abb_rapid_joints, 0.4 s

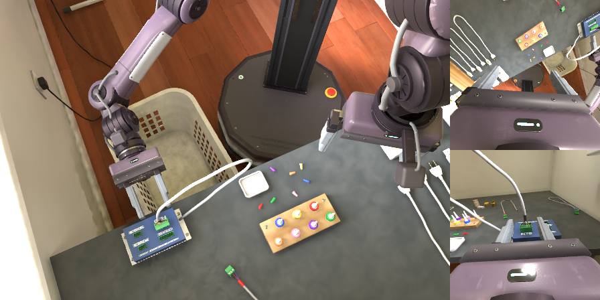R joints 20 10 34 46 -70 1 158, 635 -262 834, 81 59 -6, 59 -81 0, 50. L joints 129 13 -124 82 -73 41 153, 541 88 1109, 0 0 -100, 0 -100 0, 110. Torso joints 748. Camera 791 -72 1652, -36 -8 -93, -20 98 0
T_ROB_R: MoveAbsJ [20.4,10.0,33.6,45.6,-69.9,1.2,158.0], vmax, fine, tool0;
T_ROB_R: g_MoveTo 50.1;
T_ROB_L: MoveAbsJ [129.2,13.4,-123.8,81.9,-73.1,40.5,153.1], vmax, fine, tool0;
T_ROB_L: g_MoveTo 110.0;
Set_torso [748.4];

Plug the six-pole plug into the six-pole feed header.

T_ROB_R: MoveAbsJ [10.8,8.3,39.1,68.4,-74.6,-8.1,171.8], vmax, fine, tool0;
T_ROB_R: g_MoveTo 109.6;
T_ROB_L: MoveAbsJ [129.0,13.3,-123.9,81.7,-73.0,40.5,153.0], vmax, fine, tool0;
